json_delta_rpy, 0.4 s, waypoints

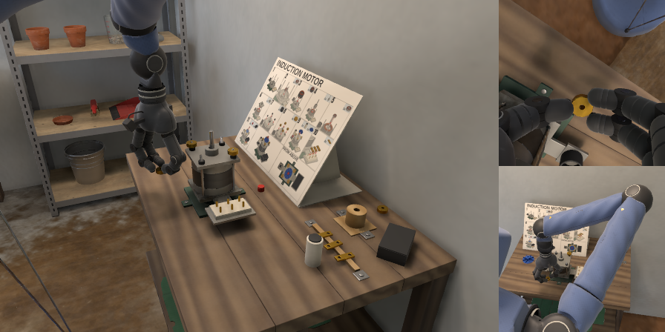R 543 -16 83, 0 0 -100, -57 82 0, 14, tips 0 -21 159, 15 15 161, -15 16 161. Base. Camera 481 -881 542, 28 84 -47, 95 -31 0

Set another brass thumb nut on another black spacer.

{"arm": {"position": {"x": 41.9, "y": 0.5, "z": 142.1}, "rotation": {"roll": 0.1, "pitch": -0.1, "yaw": 3.7}, "grip": 0.00, "thumb": {"thumb_x": 0.0, "thumb_y": 4.7, "thumb_z": -2.2}, "index": {"index_x": 0.0, "index_y": -5.2, "index_z": -2.5}, "middle": {"middle_x": 0.0, "middle_y": -5.2, "middle_z": -2.4}}, "base": {"forward": 0.0, "left": 0.1, "turn_left": 0.0}}
